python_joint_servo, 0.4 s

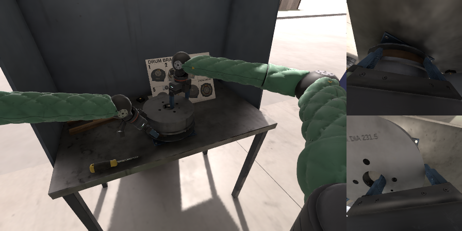R joints 83 64 -82 103 -93 91 24, 770 -430 940, 0 2 -100, 26 -97 -2, 97. L joints 97 15 -110 103 83 -39 16, 718 -230 884, 14 -52 -84, 97 26 0, 110. Torso joints 624. Base. Head -29 36. Camera 147 -50 1398, 70 -39 -60, -48 -88 0
right.servo_j([1.451, 1.110, -1.440, 1.790, -1.615, 1.591, 0.418])
right.gripper.move(0.097)
left.servo_j([1.698, 0.270, -1.914, 1.791, 1.449, -0.683, 0.285])
left.gripper.move(0.110)
torso.move(0.624)
base.move(0.000, 0.000, 0.000)
head.move(-0.501, 0.624)

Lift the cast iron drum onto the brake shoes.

right.servo_j([1.451, 1.108, -1.450, 1.792, -1.616, 1.584, 0.422])
right.gripper.move(0.087)
left.servo_j([1.689, 0.262, -1.912, 1.782, 1.441, -0.677, 0.291])
torso.move(0.630)
head.move(-0.499, 0.625)
